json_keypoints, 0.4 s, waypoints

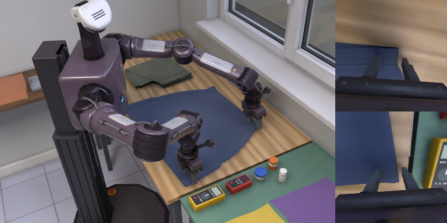R 392 -185 27, 0 0 -100, 53 -85 0, 48. L 682 132 28, 14 9 -99, 53 -85 0, 48. Base. Camera 440 -1193 1136, -9 79 -61, 100 5 -8
{"right": {"points": [392.8, -184.8, 147.0, 374.5, -156.5, 27.0, 410.3, -213.8, 27.0]}, "left": {"points": [664.3, 120.5, 146.2, 699.5, 102.9, 27.9, 663.7, 160.7, 28.1]}, "base": [0.0, 0.0, 0.000]}

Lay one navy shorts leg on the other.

{"right": {"points": [392.7, -185.0, 138.9, 374.6, -156.3, 19.0, 410.0, -213.8, 18.9]}, "left": {"points": [664.1, 120.3, 138.6, 700.1, 102.3, 20.6, 664.3, 160.2, 20.5]}, "base": [0.2, -0.2, 0.000]}
